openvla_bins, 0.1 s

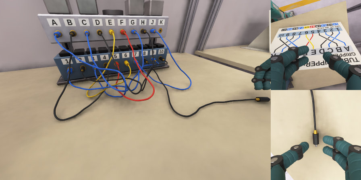R 380 -2 267, 2 82 58, 1 -58 82, 26, tips 0 -22 146, 12 21 147, -12 21 147. L -480 -78 -175, -1 82 57, -100 2 -4, 27, tips 0 22 146, 12 -21 147, -12 -21 147. Base. Head -20 35. Camera 197, 0 -81 -58

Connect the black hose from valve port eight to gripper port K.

127 134 132 128 128 127 39 128 129 128 128 127 128 128 127 128 128 128 128 128 128 128 54 128 128 128 128 128 128 128 128 128 128 128 128 128 128
